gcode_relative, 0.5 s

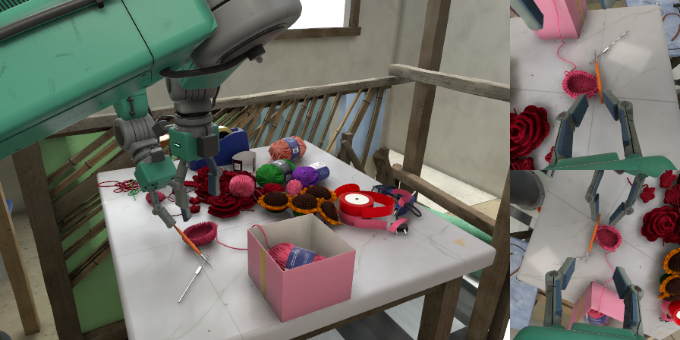R 431 -12 125, 0 1 -100, 96 29 0, 61. L 410 67 43, 17 -69 -70, -97 -24 0, 26. Camera 219 -646 458, 43 82 -39, 89 -46 0

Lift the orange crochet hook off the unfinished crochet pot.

T2 G91 G1 X-6.8 Y32.8 Z67.0
